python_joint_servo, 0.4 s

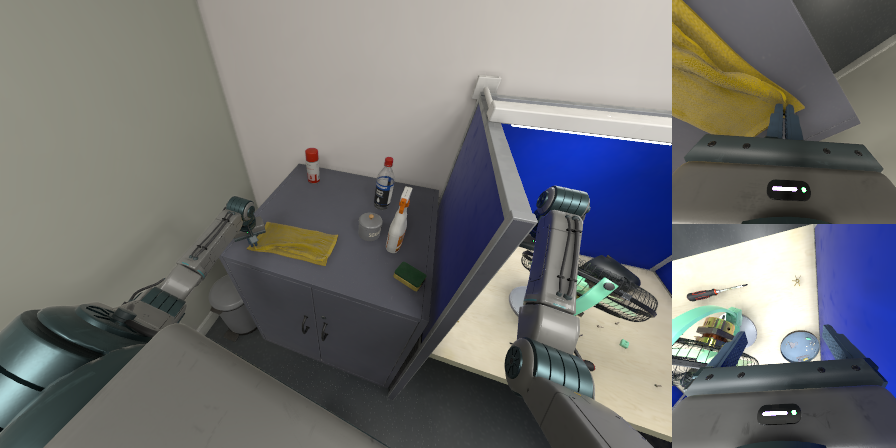R joints 48 0 68 0 -115 0, 724 -239 1085, 0 0 -100, 0 100 0, 110. L joints 15 40 77 32 -87 43, 551 598 927, 11 14 -98, -78 62 0, 3. Torso joints 921. Camera 130 37 1635, 65 31 -70, 43 -90 0
right.servo_j([0.832, 0.000, 1.182, -0.001, -2.012, 0.000])
right.gripper.move(0.110)
left.servo_j([0.258, 0.697, 1.341, 0.552, -1.517, 0.749])
left.gripper.move(0.003)
torso.move(0.921)

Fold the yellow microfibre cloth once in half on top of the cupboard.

right.servo_j([0.760, 0.019, 1.222, 0.026, -1.945, -0.136])
right.gripper.move(0.070)
left.servo_j([0.253, 0.701, 1.342, 0.555, -1.515, 0.758])
left.gripper.move(0.032)
